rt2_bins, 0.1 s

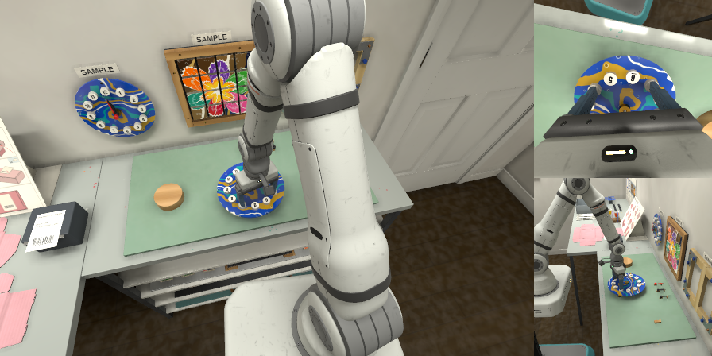R 437 117 67, 0 0 -100, -35 94 0, 96. Base. Head -7 53. Camera -3 141 748, 59 -7 -80, -12 -99 0

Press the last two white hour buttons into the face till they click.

0 128 128 128 128 128 128 32 128 128 128 128 128
